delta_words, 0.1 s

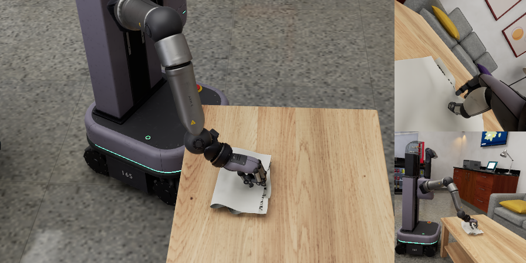R 96 1246 1180, 31 95 -8, 92 -32 -23, 9, tips 13 24 105, 13 55 105, 5 36 62, -8 34 55. Camera 1699, -3 67 74, 100 5 0

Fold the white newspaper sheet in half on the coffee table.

R left 1 down 4 tipaway 2 tipleft 7 close 6t500504500i500495500m500500501r500500501
